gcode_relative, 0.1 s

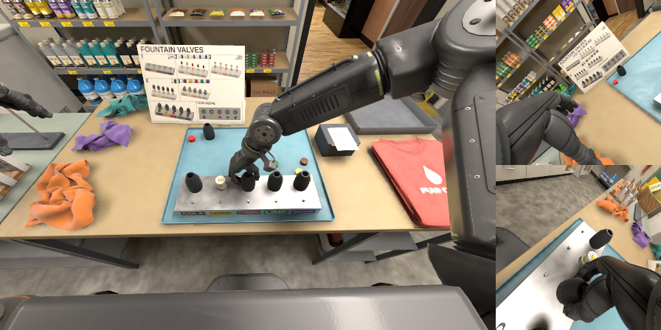R 405 -8 87, -1 -30 -95, 4 95 -30, 39, tips 13 15 104, 20 66 105, 5 66 105, -8 34 49, -18 33 44. L 382 402 308, 0 0 -100, -100 0 0, 81, tips 13 10 103, 18 -89 104, 3 -89 105, -11 -90 102, -24 -88 86. Base. Head -1 53. Camera 127 0 527, 60 -2 -80, -2 -100 0

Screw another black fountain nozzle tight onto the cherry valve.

T1 G91 G1 X-0.3 Y0.2 Z-0.5 A0.0 B0.0 C-11.4 S24.1
T1 M100 (thumb) 0.0 -1.3 0.1
T1 M100 (ring) -1.0 1.0 -1.0
